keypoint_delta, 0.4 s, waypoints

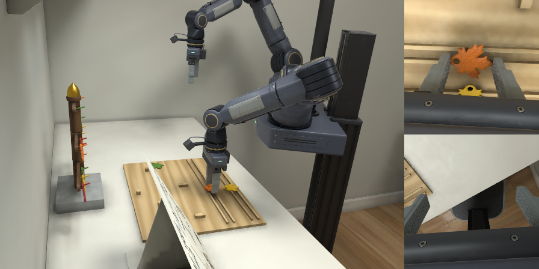R -16 305 1449, 0 100 0, 12 0 99, 110. L 67 553 1009, 0 100 -1, -26 1 97, 53. Base. Camera 591, 2 36 93, 100 -6 0

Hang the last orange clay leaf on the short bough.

R500500500500500501500500501 L458452536471503425440465438 B500500500
